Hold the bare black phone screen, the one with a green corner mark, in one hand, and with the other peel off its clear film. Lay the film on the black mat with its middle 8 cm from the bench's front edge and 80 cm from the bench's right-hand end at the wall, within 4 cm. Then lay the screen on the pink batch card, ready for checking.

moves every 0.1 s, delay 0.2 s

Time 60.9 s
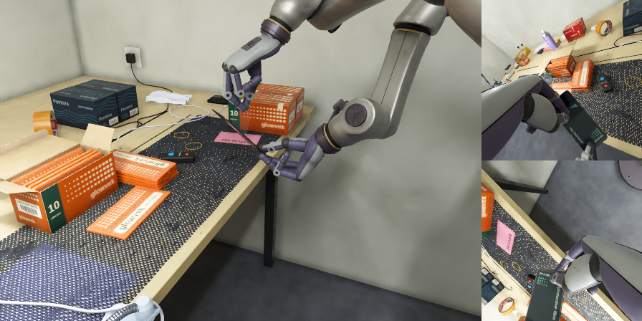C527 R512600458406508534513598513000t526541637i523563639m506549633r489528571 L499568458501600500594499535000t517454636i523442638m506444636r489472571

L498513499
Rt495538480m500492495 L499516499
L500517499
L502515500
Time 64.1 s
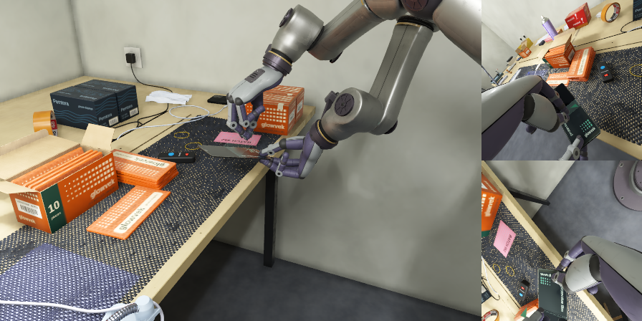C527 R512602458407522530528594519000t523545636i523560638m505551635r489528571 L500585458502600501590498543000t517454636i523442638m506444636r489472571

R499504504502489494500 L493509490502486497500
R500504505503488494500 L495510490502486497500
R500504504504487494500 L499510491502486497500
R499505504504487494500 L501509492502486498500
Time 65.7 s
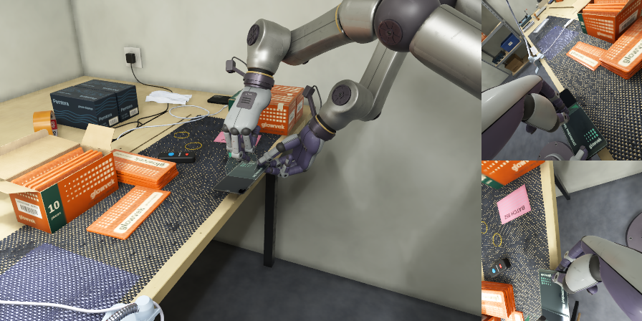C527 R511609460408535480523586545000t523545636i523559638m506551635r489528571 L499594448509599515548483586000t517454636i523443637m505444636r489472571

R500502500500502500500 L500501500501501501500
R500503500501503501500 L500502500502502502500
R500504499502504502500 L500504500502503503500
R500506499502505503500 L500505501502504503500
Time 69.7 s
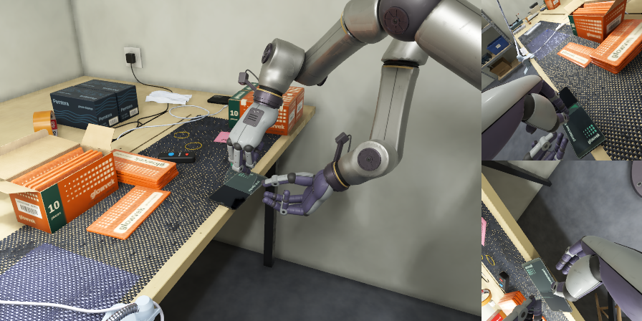C527 R514618445402505519509597521027t517530637i524573638m506573638r489530588 L499603450500598520557483581000t516454636i523443637m506444636r489472571

R487501481492510508500 L500500501500497500500
R488500485493508507500 L500500500
R490500488495506506500
R492500493496505504500
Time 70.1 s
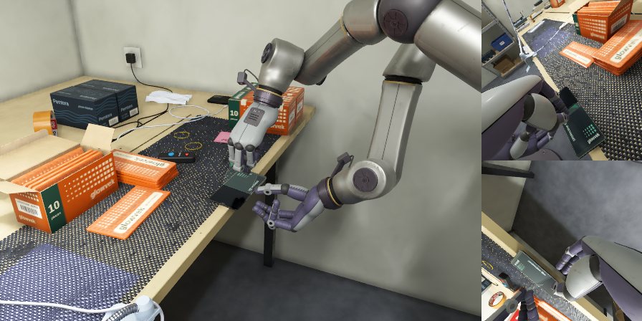C527 R508618436406496535499600508027t517530637i524573638m506573638r489531588 L499603451499598520553484583000t516454636i523443637m506444636r489472571

R495500497498503502500
R498500499499501501500
hold
hold
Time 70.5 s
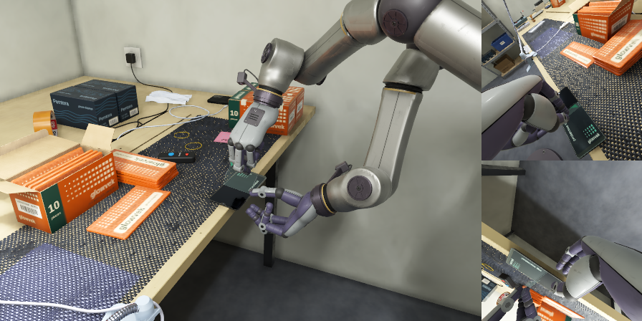C527 R506618434409493541494600503027t517530637i524573638m505573638r489531588 L499603450499598520553484583000t517454636i523443637m506444636r489472571

hold
R497500503500500499500
R493500506499501498500
R490500508499502498500
R489500508499502498500
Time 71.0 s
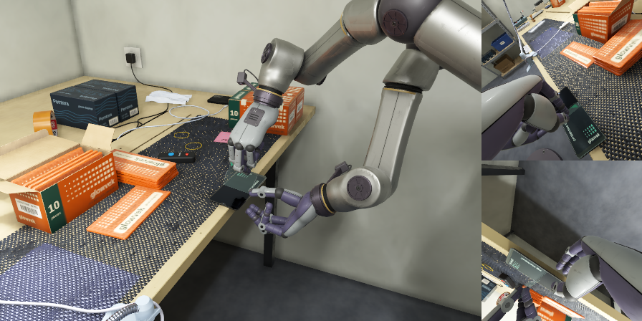C527 R505618434409494541494600503027t517530637i524573638m506573638r489531588 L499603450499598520553484583000t517454636i523443637m505444636r489472571

R491500507499501498500
R493500505499501498500
hold
R498499501
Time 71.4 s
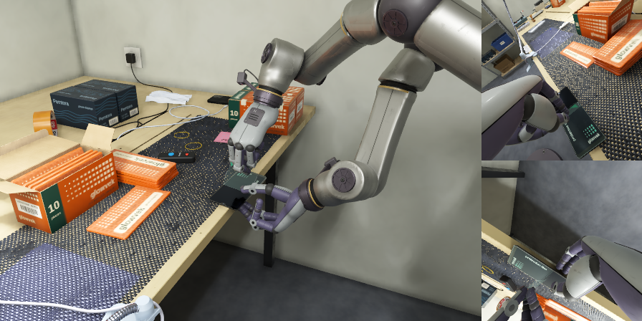C527 R501618438410497544497600501027t517530637i524573638m506573638r489531588 L499603450499598520553484583000t517454636i523443637m506444636r489472571

hold
Rm500503502
Rt499504500i500497500m500500502
R499498501t499506500i499494500m500497501
R500498500t500506500m500497501
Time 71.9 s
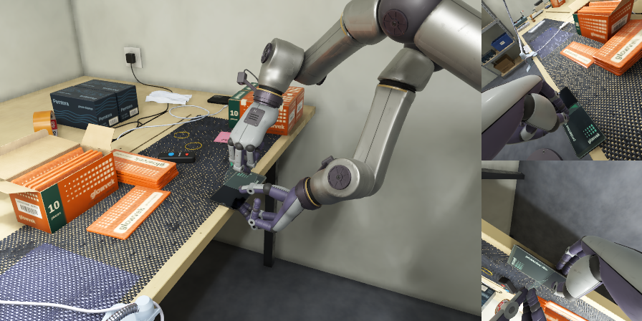C527 R500618438410499544499600501026t517530637i524573638m505571637r489531588 L499603450499598520553484583000t517454636i523443637m506444636r489472571

Rt500505500i499494500m500495500 Li498523488m500513492
Rt500505500i499494500m500495500
Rt500505500i499494500m500495500
Rt500505500i499494500m500495500
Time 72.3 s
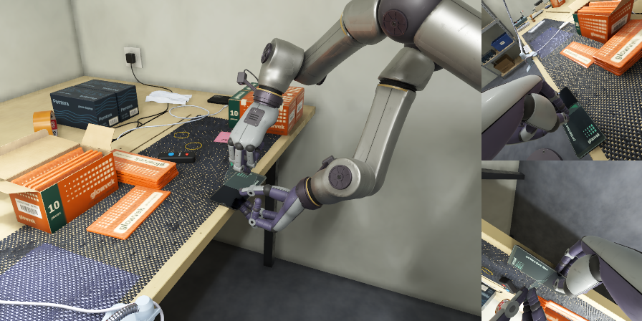C527 R500618438410499544499600501013t517537637i524566638m506567638r489531588 L499603450499598520553484583000t517454636i523443637m505444636r489472571

Rt500505500i499494500m500495501
Rt500505500m500496501
Rt500501499i500498499m500495500
Rt501509497i500494498m500497498r500500499
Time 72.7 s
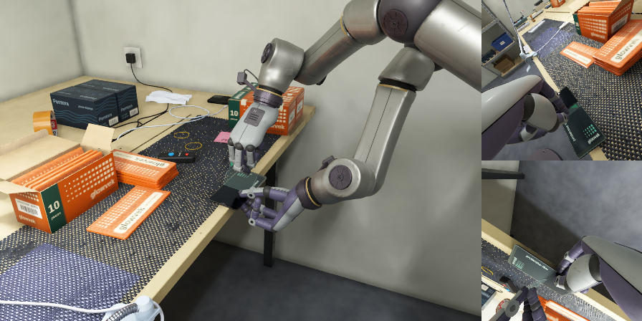C527 R500618438410498544499600501001t517542637i523559639m505560638r489531588 L499603450499598520553484583000t516454636i523443637m505444636r489472571

Rt502524490i499487494m500491494r500499496
Rt505537482i498480491m500485490r500498495
Rt505538479i498478489m500484489r500499495
Rm500484490r500499495
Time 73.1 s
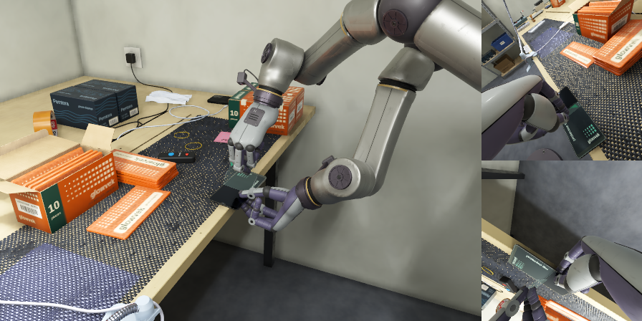C527 R500618438410498544498600501000t517544637i523557638m505558637r489530586 L499603450499598520553484583000t517454636i523443637m505444636r489472571

R500500500t505537480r500499495 L500499500
R501497500r500499495 L500497500
R501493500r500499495 L500493500
R498487499r500499495 L499487499
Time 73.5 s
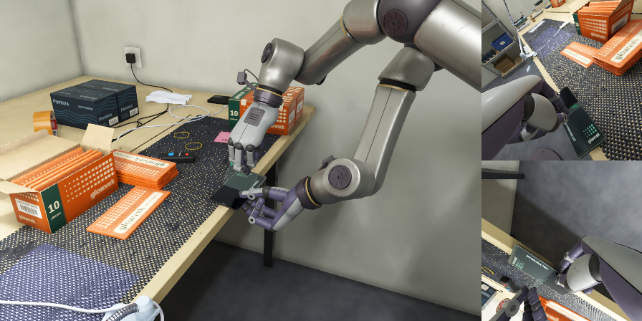C527 R500618438410498544498600501000t517545636i523558638m505558637r489529579 L499602450499598520553484583000t517454636i523443637m505444636r489472571

R495482497r500500495 L496482498
R491479495 L491479495
R487479492r500500497 L487478492
R484482490 L484481489
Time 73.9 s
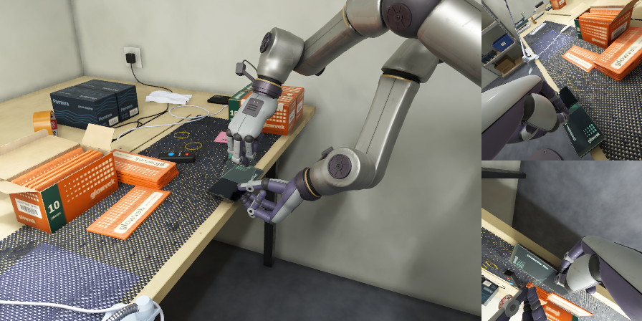C527 R499611437410498544498600501000t517545636i523558638m505558637r489528573 L498596450499598520553484583000t517454636i523443637m506444636r489472571

R484486490 L483485490
R485491490 L485488491
R487495492 L488491493
R492498495 L493494496
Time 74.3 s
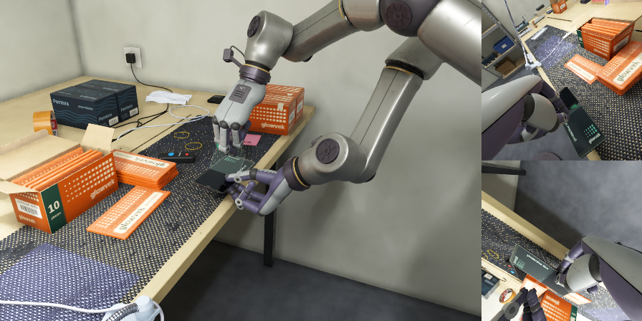C527 R492604433410498544498600501000t517545636i523558638m505558637r489528571 L491588445499598520553484583000t517454636i523443637m505444636r489472571

R495499497 L497496499
R498500498 L499495501
L501496502
L501496502
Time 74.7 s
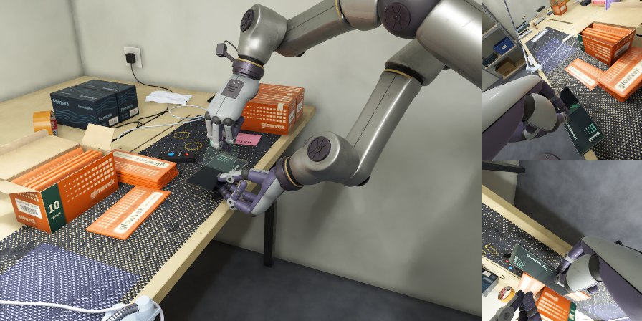C527 R489603431410498544499600501000t517545636i523558638m506558637r489528571 L488585444499598520553484583000t517454636i523443637m505444636r489472571

L501497502
hold
hold
hold
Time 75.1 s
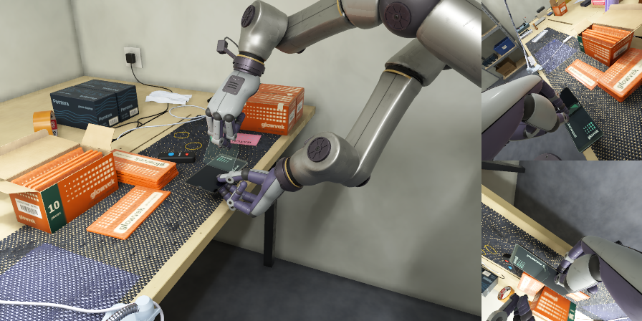C527 R489603431410498544498600501000t517545636i523558638m506558637r489528571 L489584445499598520553484583000t517454636i523443637m505444636r489472571

L500499500
R499500499 L501497501
R499500498 L501495502
R499501497 L502495502
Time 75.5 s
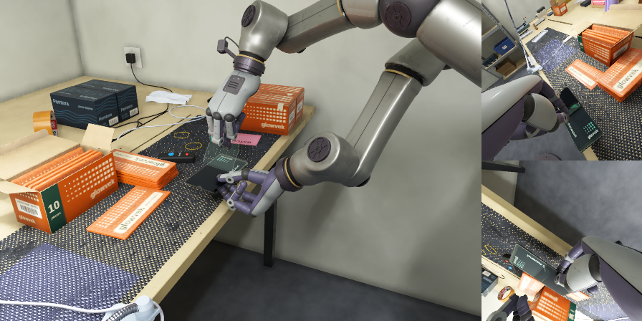C527 R489603431410498544498600501000t517545636i523558638m505558637r489528571 L489584445499598520553484583000t517454636i523443637m505444636r489472571

L502495502
R499500498 L502495503
R498500498 L502495503
R499501498 L502495503
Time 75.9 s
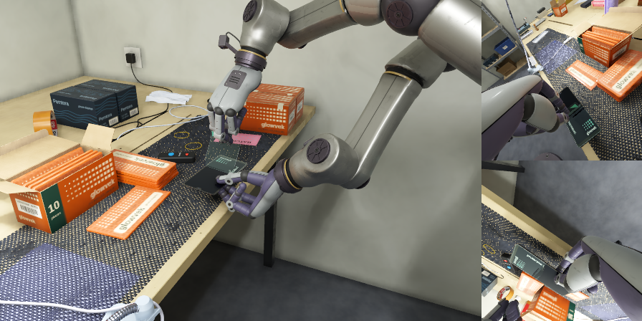C527 R489604430410498544498600501000t517545636i523558638m506558637r489528571 L490581445499598520553484583000t517454636i523443637m505444636r489472571

R499501498 L502495503
R499501497 L502495503
R499502497 L502494503
R499503497 L502494503
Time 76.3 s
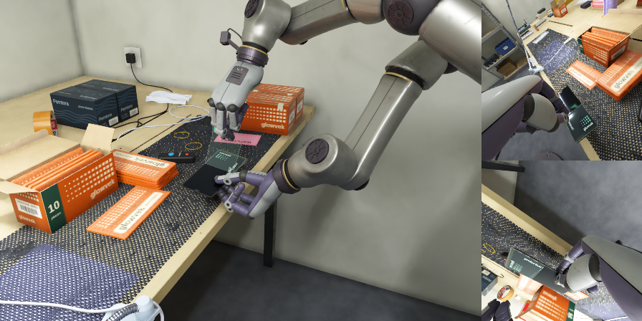C527 R488603429410498544498600501000t516545636i523557638m506559637r489528571 L491580447499598520553484583000t516454636i523443637m505444636r489472571

R499503496 L502494503
R498500497 L502496502
R499500498 L502496503
R499500497 L502496503
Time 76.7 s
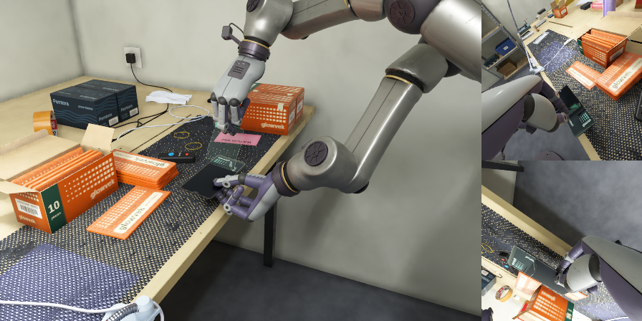C527 R487604428410498544499600501000t516545636i523557638m505558637r489528571 L491577448499598520553484583000t516454636i523443637m506444636r489472571

R498500497 L502496503
R498500497 L502495503
R499500498 L502495503
R499500498 L502496503
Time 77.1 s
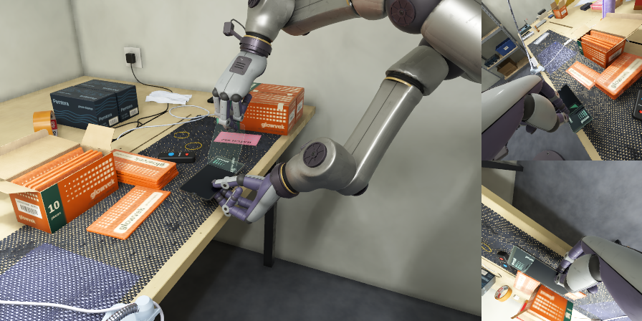C527 R487604426410498544498600501000t516545636i523557638m505558637r489528571 L492575449499598520553484583000t516454636i523443637m505444636r489472571

R499501497 L502495503
R499502497 L501495502
R499502498 L501495502
R499502498 L502494503
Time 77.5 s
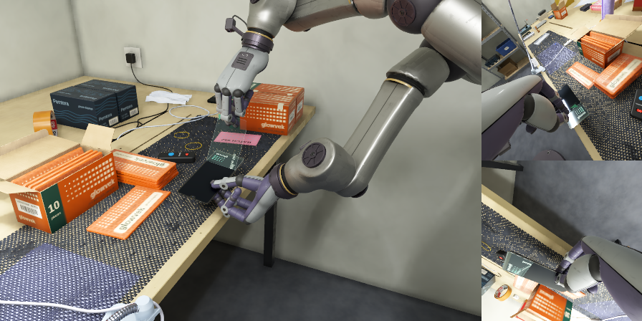C527 R486604425410498544498600501000t515545636i523556638m505560637r489528571 L493573450499598520553484583000t516454636i523443637m506444636r489472571

R499501497t508537480m500481489 L502494504
R499502497 L502494503
R499502497 L502493503
R499499498 L502495502
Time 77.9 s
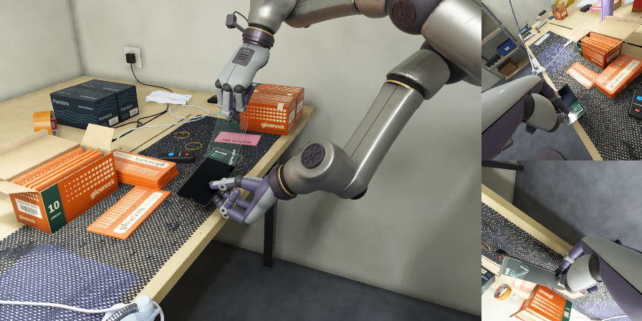C527 R486604424410498544499600501000t516545636i523557638m506558637r489528571 L494571452499598520553484583000t516454636i523443637m505444636r489472571

R499500498 L502496502
L501495501
R500501499 L501495501
R500501499 L501494501
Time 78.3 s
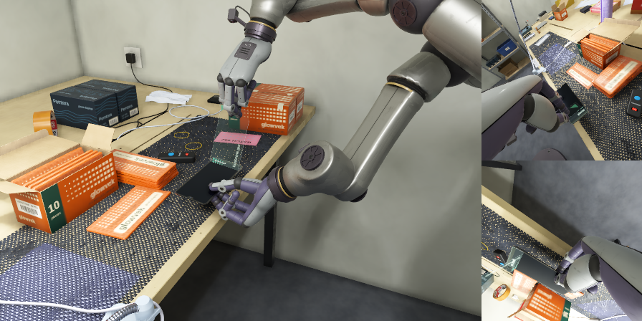C527 R485604424410498544498600501000t516545636i523557638m506558637r489528571 L495569453499598520553484583000t516454636i523443637m506444636r489472571

R499501499 L501494501
R499501499 L501494500
L501493500
L500493500
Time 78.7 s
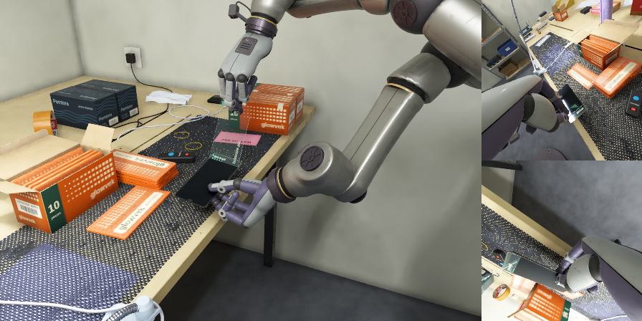C527 R485605423410498544499600501000t515545636i523556637m506559637r489528571 L495567453499598520553484583000t516454636i523443637m506444636r489472571

R500501500 L500494500i498524487m500513493
L500495500
hold
Rt510538480i499482491m500480488
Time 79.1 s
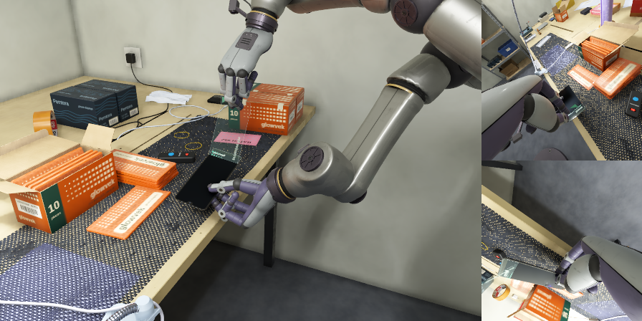C527 R485605423410498544499600501000t514544636i523555637m505560638r489528571 L495565453499598520553484583000t516454636i523443637m505444636r489472571

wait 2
R500501499498500501500 L500498499
R500501499497500501500 L499497497
R500501500496500502500 L497495494
R500502500494500503500 L496495492
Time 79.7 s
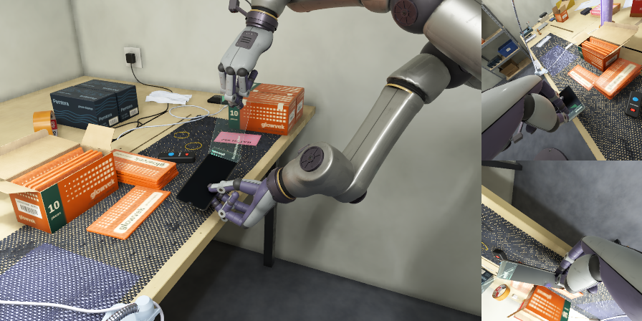C527 R485605423410498544498600501000t514544636i523555637m506560638r489528571 L495564453499598520553484583000t516454636i523443637m506444637r489472571

R500502500493500503500 L495495491
R500501500493500503500t512538480m500478487 L495495490
R500501500493500504500 L495494490
R501502500493500504500 L496495492
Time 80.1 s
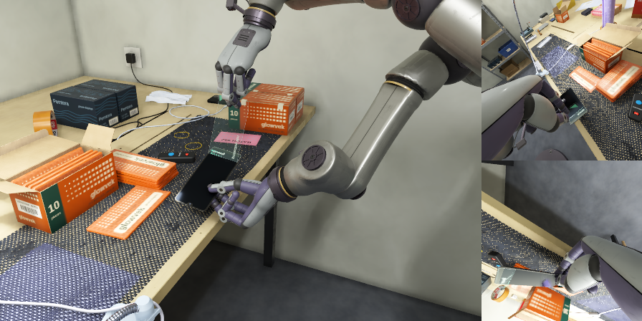C527 R485605423410498544495600494000t513544636i523554637m505561638r489528571 L494563449499598520553484583000t516454636i523443637m505444637r489472571

R501502500493500503500t513539479i499485492 L497496494
R500501500495500502500 L498497495
R499500500497500502500 L499499496
Ri498479490m500486491 L499501498
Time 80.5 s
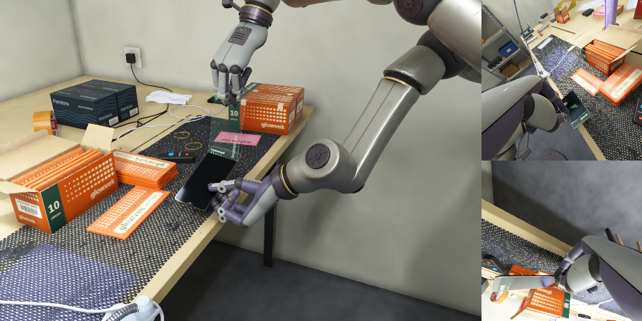C527 R485605423411498545490598485000t514544637i523555637m506559637r489528571 L492561446499598520553484583000t516454636i523443637m505444637r489472571

hold
hold
R501499501 L499500500
R503499503502499498500 L495499500502499500500
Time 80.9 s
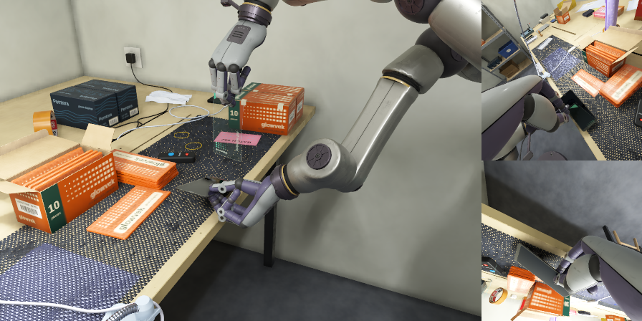C527 R485605423411498545489598482000t517544637i523557638m506556636r489528571 L491560445499598520553484583000t516454636i523443637m506444637r489472571

R506500506504498496500 L489497499503499500500
R509500508506498495500 L483496497503499500500
R511499511507498494500 L478497495503499501500
R512498514507496493500 L477500490503499501500
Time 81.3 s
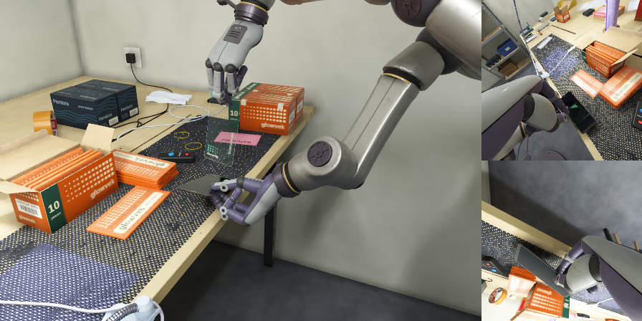C527 R486605424410499543492599485000t517544637i523557638m505556636r489528571 L489560444499597522553482583000t516454636i523443637m506444637r489472571

R514499517506495493500 L479504484503499500500
R514498520504495494500 L481511480503499499500
R514498521503494494500 L484518478503499497500
R513499522501494495500 L487525478503500496500
